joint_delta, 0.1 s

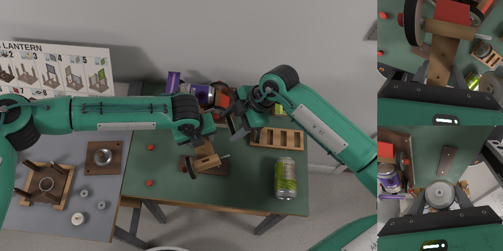R joints 53 66 -55 108 -78 80 116, 516 -298 212, -7 49 -87, -99 -17 -1, 64. L joints 87 -6 -102 82 87 -67 -81, 503 -213 154, 3 -18 -98, 16 -97 19, 51. Torso joints 746. Camera 142 -183 1046, 42 0 -91, -9 -100 -4

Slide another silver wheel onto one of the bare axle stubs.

R500499500500500500500490 L501500500501500500500490
